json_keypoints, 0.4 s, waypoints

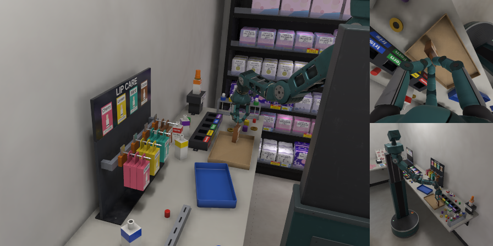R 537 351 123, 0 0 -100, -94 -35 0, 0, tips 0 -7 152, 9 5 152, -6 4 152. Base. Camera -860 232 708, 88 25 -41, 29 -96 5
{"arm": {"points": [537.5, 351.3, 242.9, 546.8, 354.9, 122.9, 528.0, 347.8, 122.9], "thumb": [0.0, -7.2, 151.8], "index": [9.0, 5.2, 152.5], "middle": [-6.4, 3.7, 151.9]}, "base": [0.0, 0.0, 0.000]}

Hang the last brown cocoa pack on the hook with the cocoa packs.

{"arm": {"points": [531.2, 353.3, 350.3, 540.5, 356.9, 230.3, 521.7, 349.8, 230.3], "thumb": [0.0, 0.1, 148.0], "index": [-2.5, -1.2, 145.6], "middle": [3.4, -1.9, 145.9]}, "base": [0.1, 0.0, 0.000]}
